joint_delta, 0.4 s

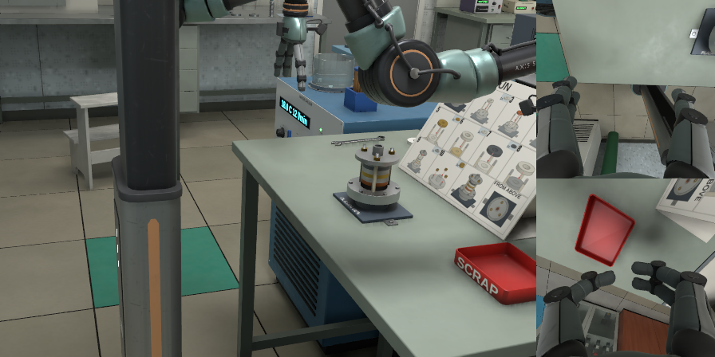R joints 23 13 80 13 -103 -34, 534 -329 178, 0 0 -100, 85 52 0, 20, tips 0 -21 130, 12 15 131, -12 15 131. L joints -23 30 139 29 -110 113, 277 291 224, 0 0 -100, 0 -100 0, 126, tips 0 75 145, 12 -74 147, -12 -74 147. Torso joints 945. Base. Camera -238 -1110 554, 29 88 -37, 95 -30 4

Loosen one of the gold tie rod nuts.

R496501506501498501496t500505500i500501500m500500500 L499501501501501501500
